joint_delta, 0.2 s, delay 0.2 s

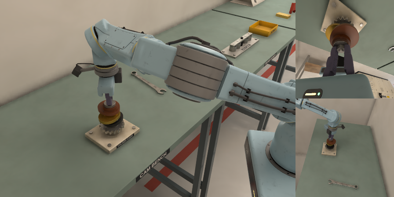R joints -34 62 -77 86 31 96 93, 629 -36 147, -1 0 -100, 22 -98 0, 16. Torso joints 534. Camera 394 638 639, 14 -80 -58, -99 -17 0

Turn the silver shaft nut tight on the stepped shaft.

R475599359519542650920484
